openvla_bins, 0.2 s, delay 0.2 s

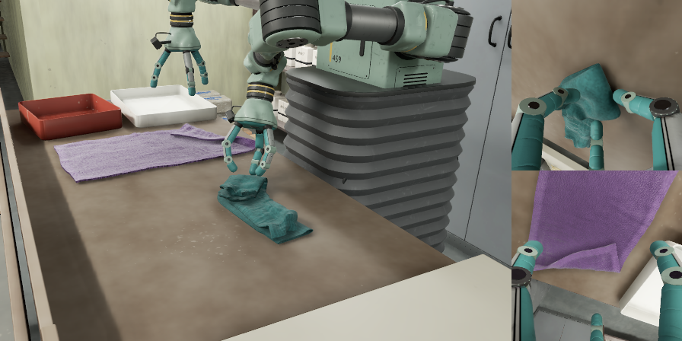R -192 -229 1326, -2 93 36, -38 -35 86, 142, tips 0 -83 146, 71 41 147, -71 41 146. L -14 -5 1084, -15 99 -4, 27 8 96, 50, tips 0 33 146, 29 -16 146, -28 -17 147. Base. Camera 440, 2 -93 -37

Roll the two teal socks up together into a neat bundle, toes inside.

128 128 128 128 128 128 255 128 128 128 128 128 128 128 128 128 129 129 129 128 128 128 90 128 128 128 128 128 128 128 128 128 128 128 128
